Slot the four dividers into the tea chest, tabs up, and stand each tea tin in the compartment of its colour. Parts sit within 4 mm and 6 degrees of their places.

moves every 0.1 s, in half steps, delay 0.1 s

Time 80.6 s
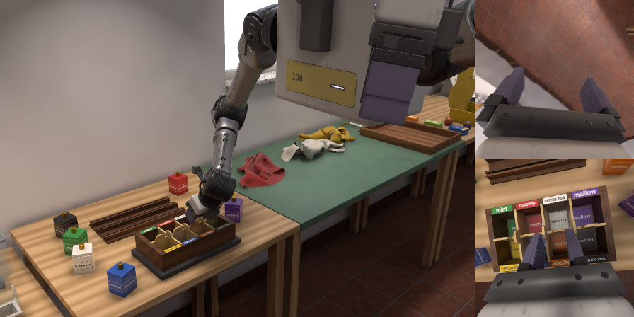C522 R469667551458577549575500566036e494600604 L534532355483598491527513595094e622487374

R527498609
R527500609
R528500611
R528500611
R527500609
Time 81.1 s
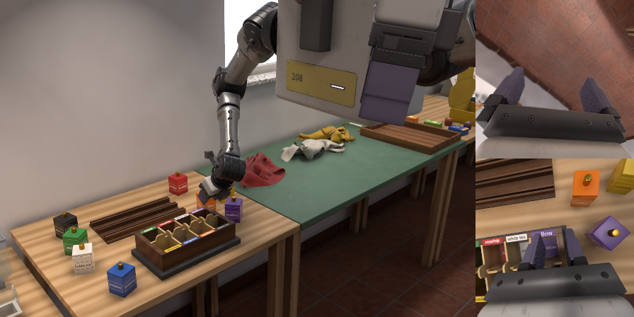C522 R476667581458577549575500566036e493580621 L534533355483598491527513595094e622487374

R528500611
R529500610
R529500610
R527500609
R527498607
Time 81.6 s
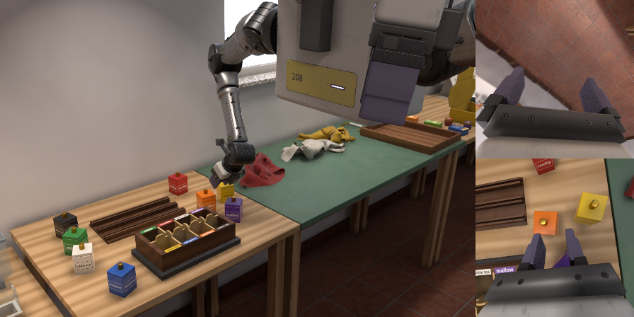C522 R484667610458576549575500566036e489562628 L534532355483598491527513595094e622487374

R525498599e482464506
R522500577e481478499
R512500553e487488498
R506500526
hold
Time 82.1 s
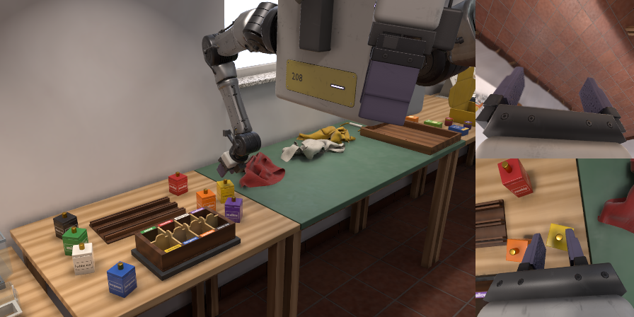C522 R488667628458577548575500566036e486556629 L534532355483598491527513595094e622486374

hold
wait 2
R493512508
R488526516
R488532516500498500500
R492530509
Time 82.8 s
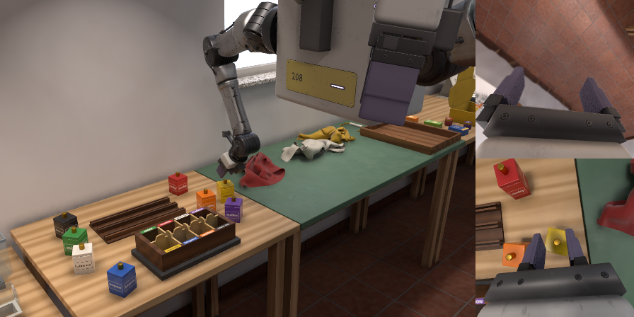C522 R487671631458576549575500566036e488559629 L534533355483598491527513595094e622487374

R496526505
R497522502
R500512500
hold
R500500500
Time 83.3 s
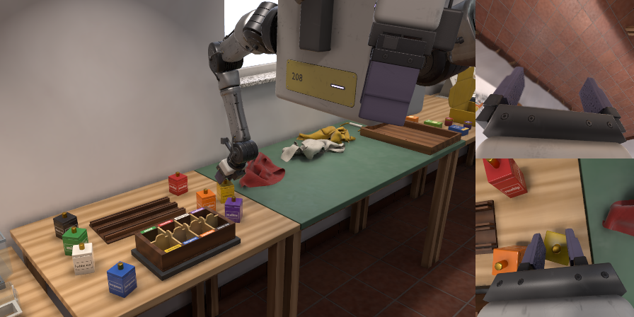C522 R486676632457577548575500566036e490563628 L534532355483598491527513595094e622487374

hold
R500500500500500500464
hold
hold
hold
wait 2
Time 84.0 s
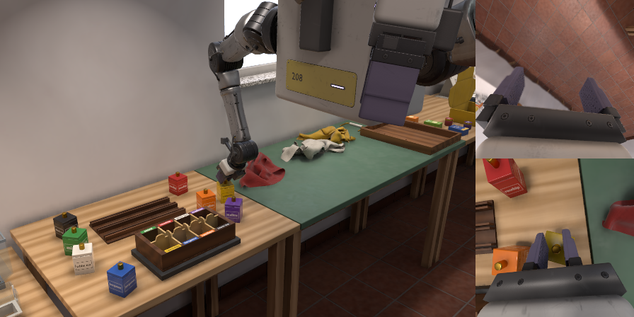C522 R486676632457577548575500566022e490563628 L534532355483598491527513595094e622487374

hold
hold
R500496500
R500478500
R499452498
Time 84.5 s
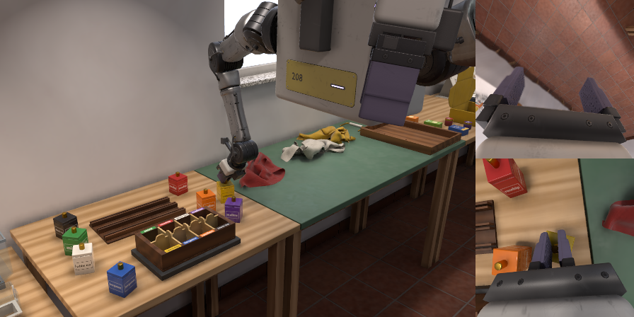C522 R486676632457577548575500566014e490562628 L534532355483598491527513595094e622487374

R493426488e441440495
R488410472e424432484
R479412448500496500500
R469426428500492500500
R464452410500490500500
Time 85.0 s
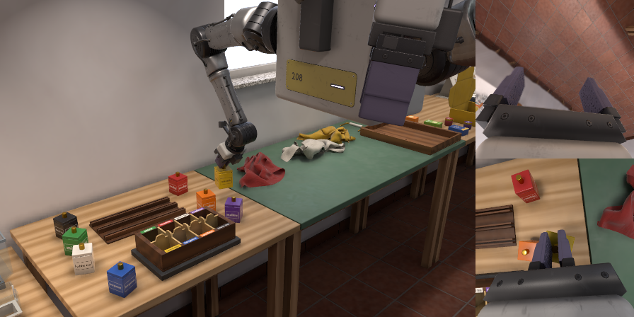C522 R483655623457577547573500568014e473546625 L534532355483598491527513595094e622486374

R459470399500490500500
R459482394501490502500
R458486392499488503500
R459488394498488501500
R459486394500488500500
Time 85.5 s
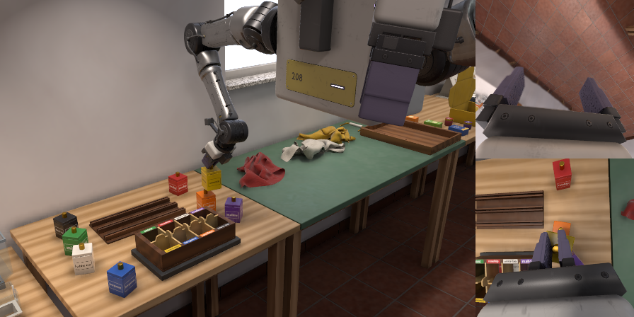C522 R474648599452576544567500574014e473549624 L534533355483598491527513595094e622486374

R456486393500488500500e526562497
R458486392498486501500
R459486394498486501500
R459486394500488500500
R459488394500488500500
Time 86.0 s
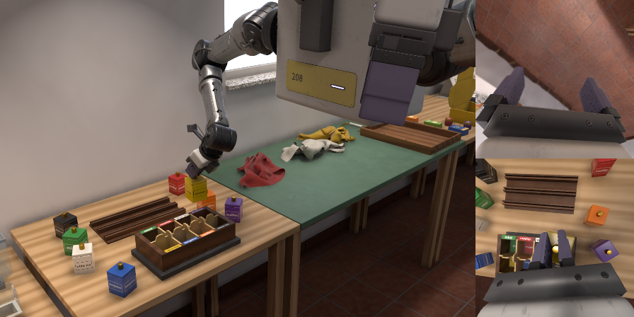C522 R463645571448577538558500581014e478565622 L534533355483598491527513595094e622487375

R459488394500488500500
R459486394498488501500
R459488394498488501500
R460494400500490500500
R464504407500492500500
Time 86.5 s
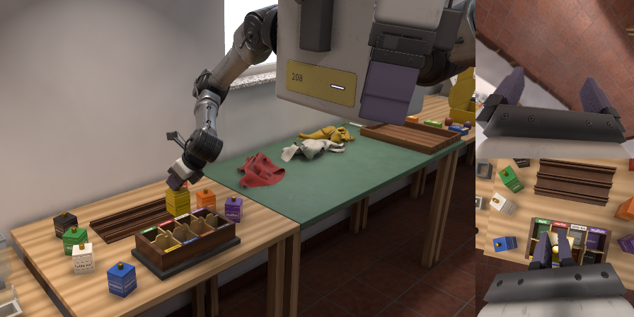C522 R451641540444577531549500587014e478592604 L534533355483598491527513595094e622487375

R472528428500494500500
R482552453500496500500
R491554477
R499542494498498501500
R500522500
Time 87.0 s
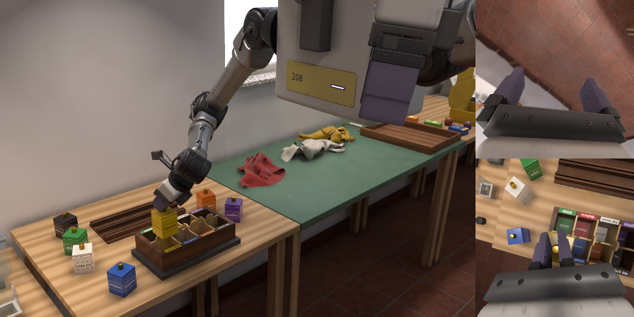C522 R445651526443577530545499589014e478601593 L534532355483598491527513595094e622487375

R501508502
hold
hold
R499502503500502500500
R499504503
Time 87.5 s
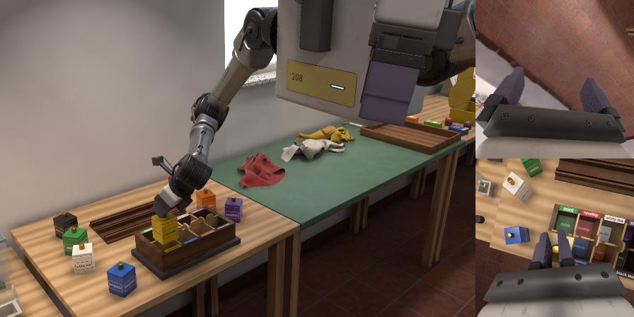C522 R445653526443577529545500589014e478601593 L534532355483598491527513595094e622487374

R501508502502502499500
R500512500
R500518500500500500500
R500522500
R500526500
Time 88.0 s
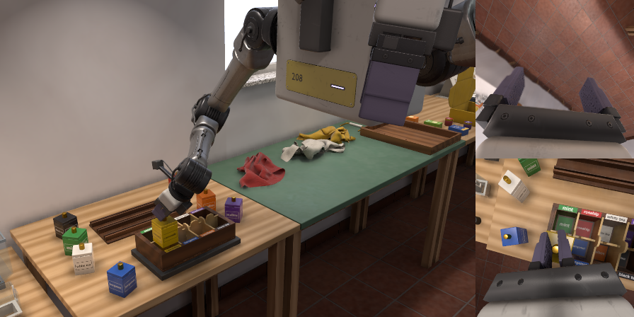C522 R445656527443577530546500589014e479602592 L534532355483598491527513595094e622487375

R500530500
R502534499
R501536502
R500534500
R500532500
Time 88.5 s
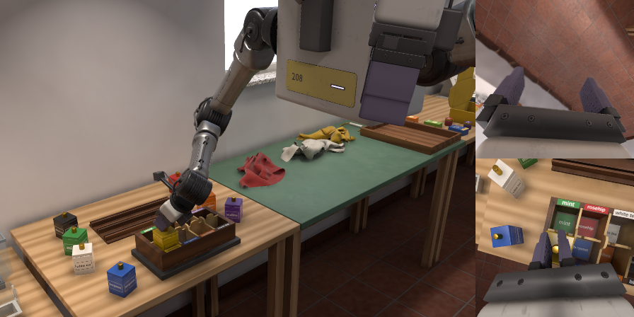C522 R445665527443577530546500589014e481604590 L534532355483598491527513595094e622487374

R502526499
R500518500
R500508500
hold
R500502500
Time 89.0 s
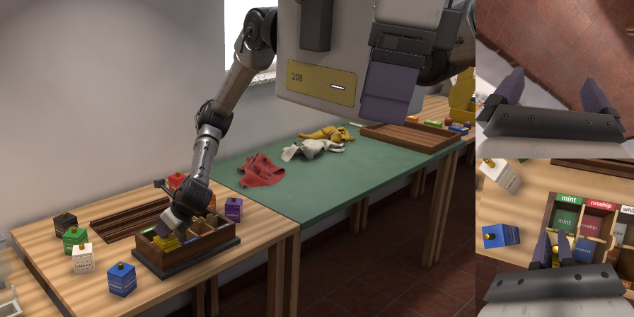C522 R445670527443577530546500589014e482606589 L534533355483598491527513595094e622487374

hold
R500500500
hold
hold
hold
R500500500500500500510
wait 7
R501482497500500500512
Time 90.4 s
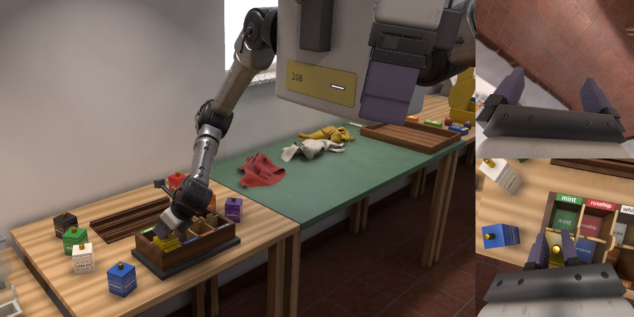C522 R445670527443577530546500589024e482606589 L534532355483598491527513595094e622487374

R496468493
R465474492500502500500
R430490492501504502500
R406500490501504502500
R402504490501504502500
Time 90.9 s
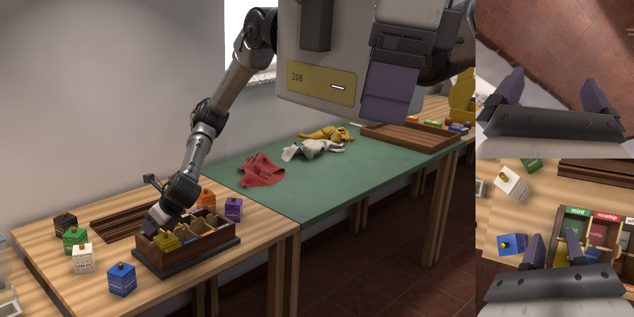C522 R433665524443576531548500588036e476604586 L534533355483598491527513595094e622487374

R400504491501506502500
R397504490501506502500
R398504488499504503500
R401504488499504503500
R404504491501504502500
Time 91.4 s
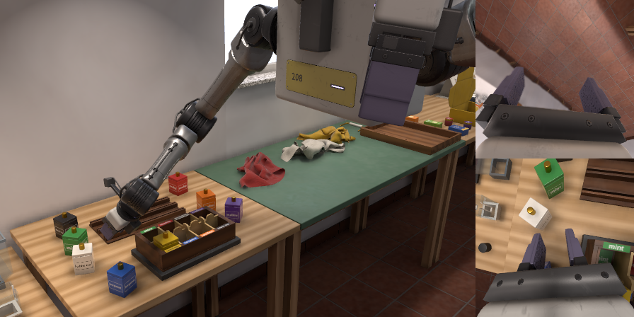C522 R406667522443575535552500585036e467604574 L534533355483598491527513595094e622487375

R412502491501504502500
R431502494
R456502496500502500500
R480502498
hold
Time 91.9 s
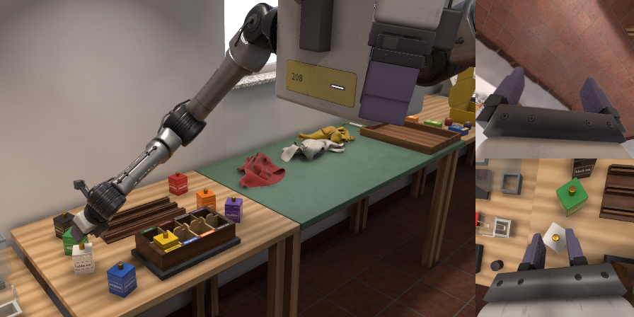C522 R390667520444574537554500584036e461602565 L534532355483598491527513595094e622487375

R500500500
hold
R498502501
R492514507
R485526511
R485530511
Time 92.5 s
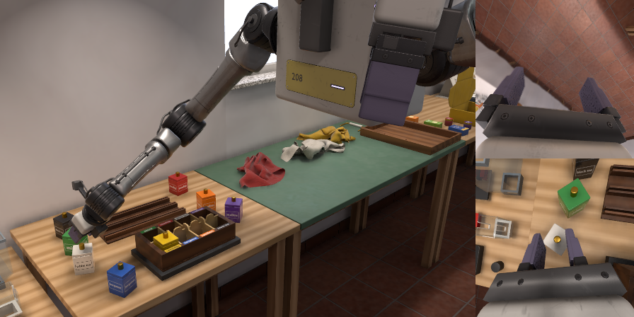C522 R389669521444574536554500584036e461603563 L534532355483598491527513595094e622487374

R488528507
R494526506
R498522501
R500512500
hold
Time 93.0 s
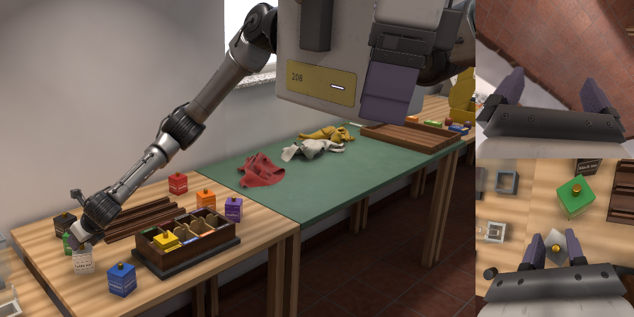C522 R387676523444574536554500584036e461604560 L534533355483598491527513595094e622487374

R498500501
hold
R500500500500500500464
hold
hold
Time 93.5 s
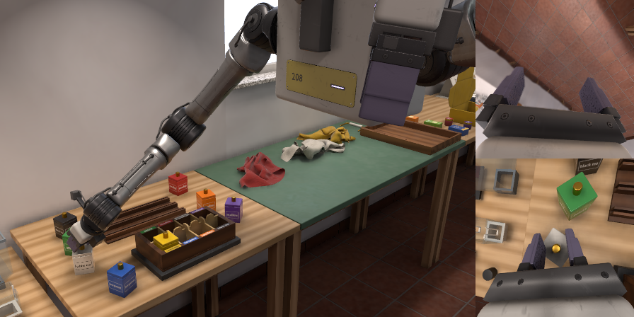C522 R386676523444574536554500584034e461604560 L534532355483598491527513595094e622487374

hold
hold
hold
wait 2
R500498500
R500480500
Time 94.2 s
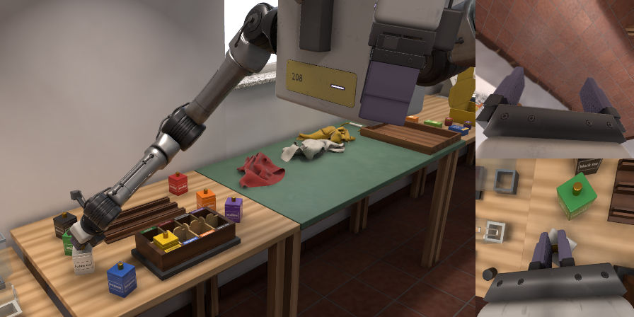C522 R386676523444574536554500584014e461604560 L534532355483598491527513595094e622487374

R503458501
R511438507498498501500
R527430514500496500500
R549438525500492500500
R567452532500488500500
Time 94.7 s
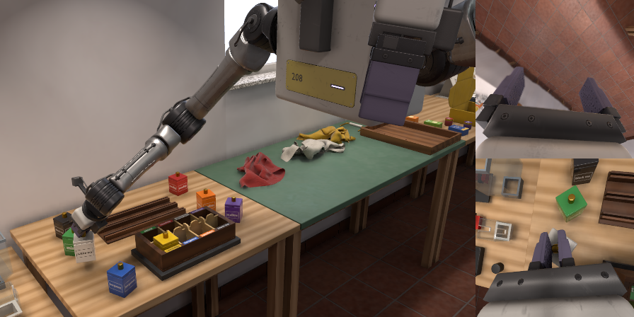C522 R389664524443574535553500585014e461601570 L534532355483598491527513595094e622487374

R583464539500486500500
R588470544500484500500
R590472543500482500500
R590472543502482499500
R591474544502482499500
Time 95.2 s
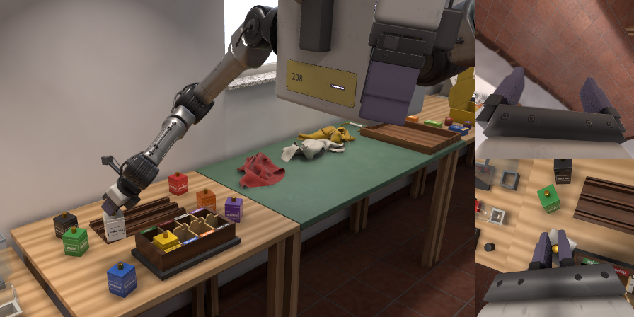C522 R410654534439574527541501591014e467592593 L534532355483598491527513595094e622487374

R590474543500482500500
R591474544500482500500
R592474543500484500500
R591472542500484500500
R589474541500484500500
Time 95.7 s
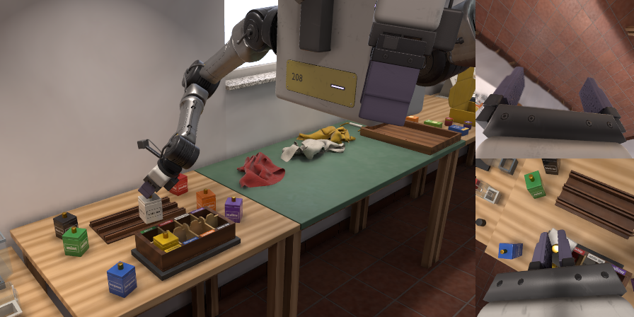C522 R435646545435574517525500597014e471577611 L534532355483598491527513595094e622487374

R584482541500484500500
R578496538500488500500
R561524529502492499500
R541548518502496499500
R519550510
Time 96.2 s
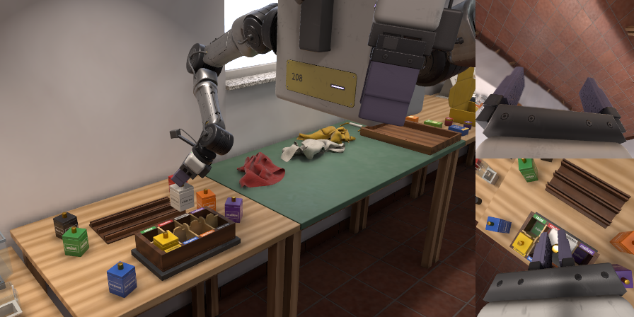C522 R457646556434574509513500599014e476568619 L534533355483598491527513595094e622487374

R506538503
R500520500
hold
R500500500
hold
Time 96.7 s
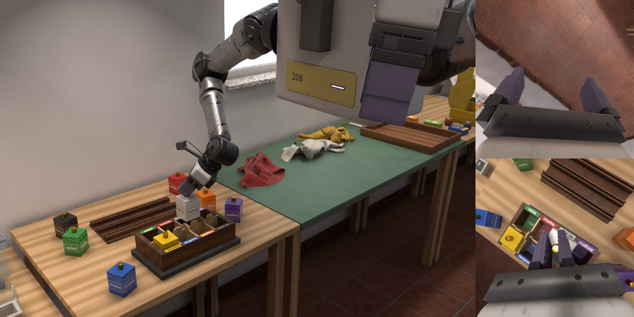C522 R458653557434574509513500599014e478572619 L534533355483598491527513595094e622487374

hold
R498506501
R498514501
R498520501
R500524500
R500528500
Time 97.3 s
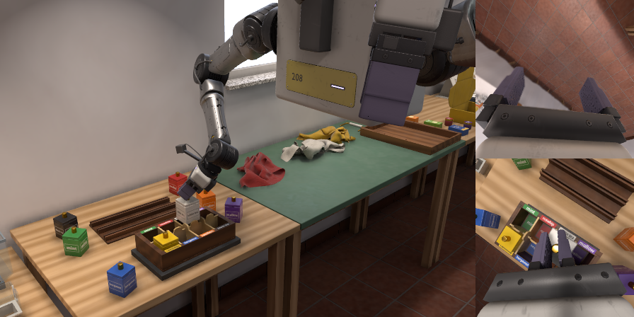C522 R458656557434574509513500599014e479573618 L534532355483598491527513595094e622487374

R500530500
R500532500
R500534500
R502536499
R500534500
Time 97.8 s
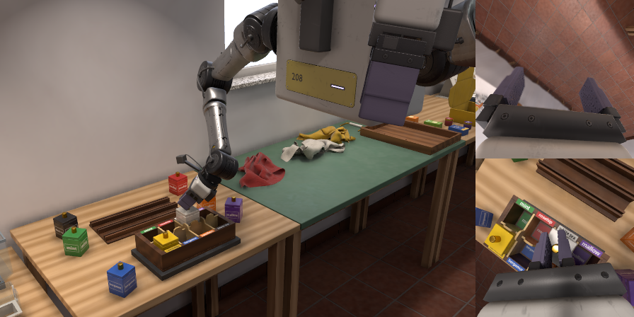C522 R458665557433574509513499599014e481579616 L534532355483598491527513595094e622487374

R501526502
R501516502
hold
R500502500
hold
hold
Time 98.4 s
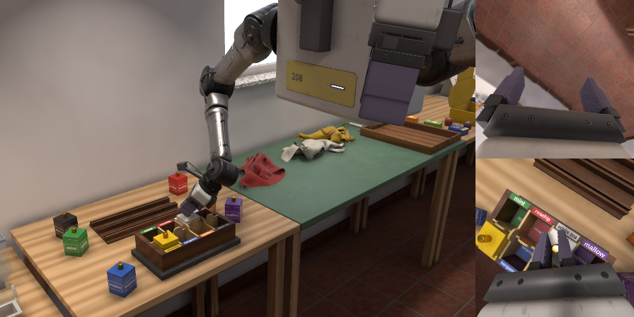C522 R458670557434574509513500599014e483583615 L534533355483598491527513595094e622487374

R500500500
hold
hold
hold
R500500500500500500510
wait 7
R504482500500500500512
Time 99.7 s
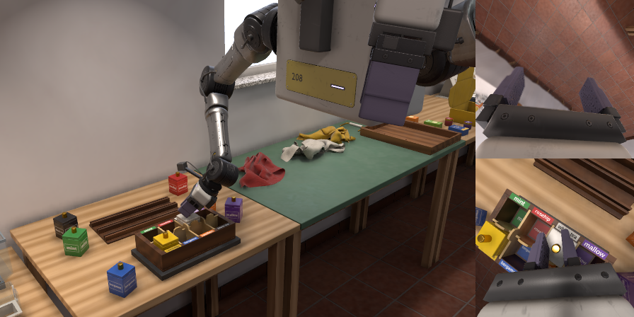C522 R458670557434574509513500599024e483583615 L534532355483598491527513595094e622487374

R506466503
R510464522499506498500
R517472546499512498500
R523488572499516498500
R523504591500522500500
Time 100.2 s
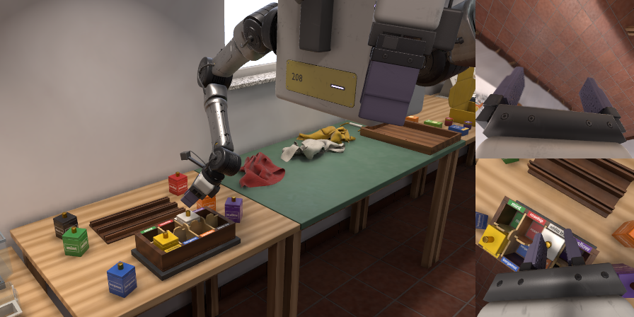C522 R462663566435575513520500598036e481573620 L534532355483598491527513595094e622487374

R522510598500526500500
R523512600499526498500
R524512602501526497500
R524512602501528497500
R522510594499526498500
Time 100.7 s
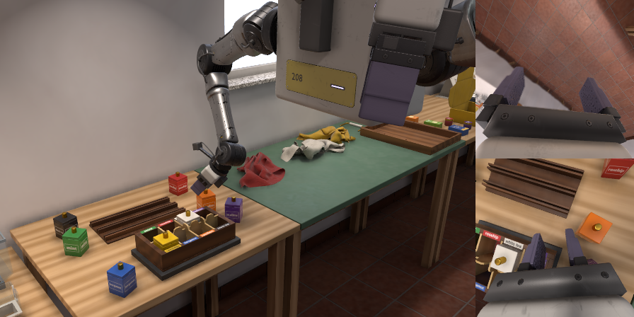C522 R468666592441576528543500590036e481564624 L534532355483598491527513595094e622487374

R520510586499522498500
R516508567501514497500
R513506546501510497500
R506502522
R502500508
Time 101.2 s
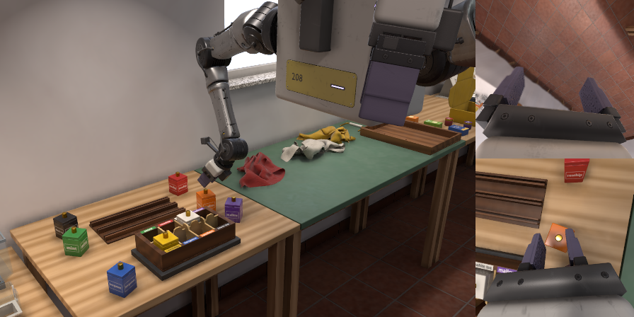C522 R472667608446577535554500584036e481559625 L534533355483598491527513595094e622487374

hold
hold
R491512505
R483526510
R483532510
R490530506
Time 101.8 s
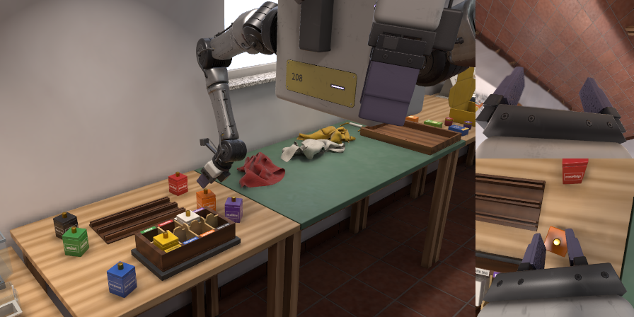C522 R469671609446577535554500584036e482562625 L534533355483598491527513595094e622487374

R495526503
R497522502
hold
R500504500
hold
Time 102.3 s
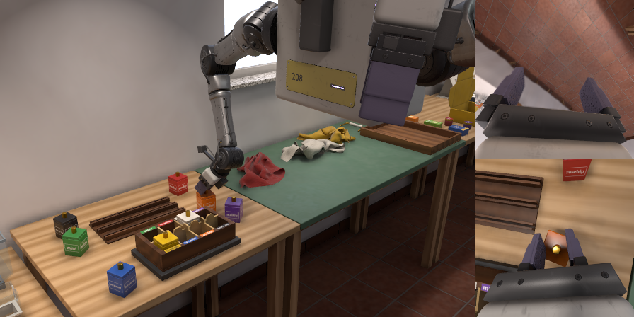C522 R468676610446577535554500584036e484565625 L534532355483598491527513595094e622487374

hold
R500500500501500502464
hold
hold
hold
hold
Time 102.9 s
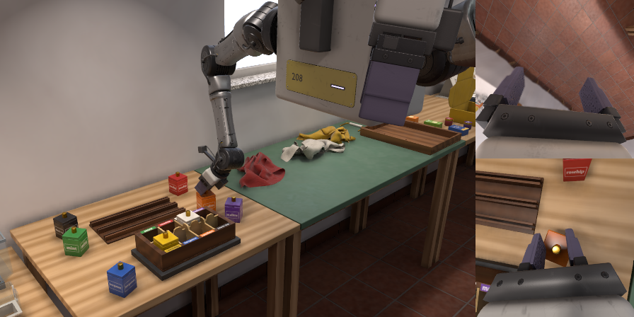C522 R468676610446576535554500584036e484566625 L534532355483598491527513595094e622487374

hold
hold
hold
R500496500
R500476500
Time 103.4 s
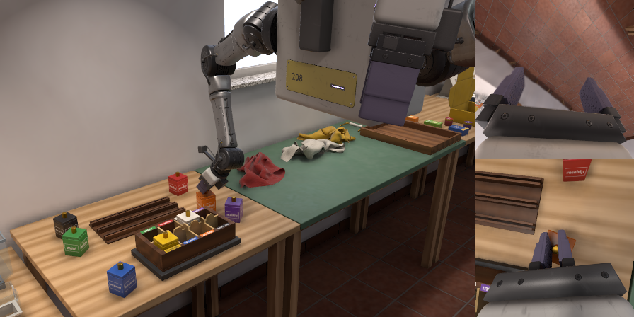C522 R468676610446576535554500584014e484566625 L534532355483598491527513595094e622487374

R500454496
R498430485
R499418466500498500500
R498422441500494500500
R498438418498490501500
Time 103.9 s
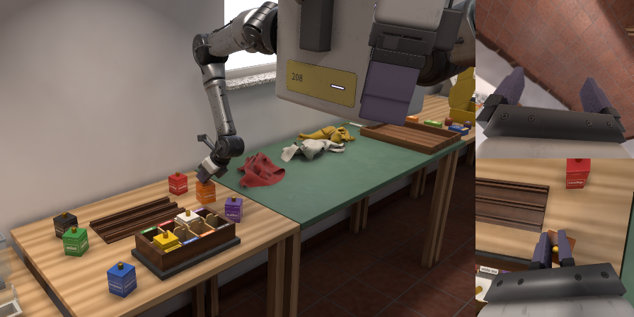C522 R468663607446576535554500584014e477555625 L534533355483598491527513595094e622487375

R498454402498490501500
R499464394500490500500
R498468390500488500500
R499468392500488500500
R498468393500488500500
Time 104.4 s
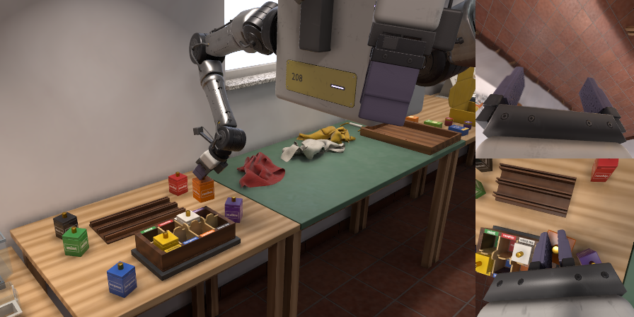C522 R468649578443577529544500590014e477561623 L534533355483598491527513595094e622487375

R498468393500488500500
R499474394498490501500
R500486401498490501500
R500516421
R500542444500496500500
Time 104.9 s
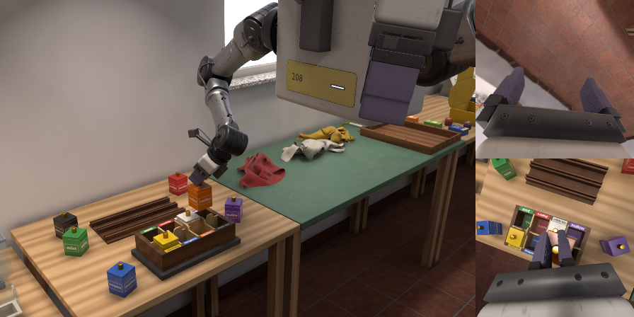C522 R468643551440577523536500593014e484582615 L534532355483598491527513595094e622487375

R500550472
R500542493
R498524501
hold
hold
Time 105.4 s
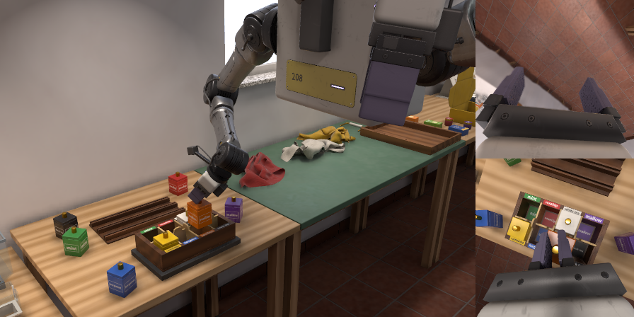C522 R468653546440577523535500594014e487589611 L534533355483598491527513595094e622487375

hold
R501506502
R501514502
R501520502
R500524500
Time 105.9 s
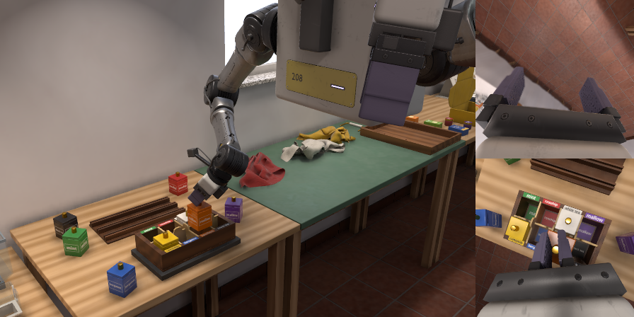C522 R468655546440577522535500594014e487589611 L534532355483598491527513595094e622487374

R500526500
R500530500500498500500
R500532500
R500534500
R500536500
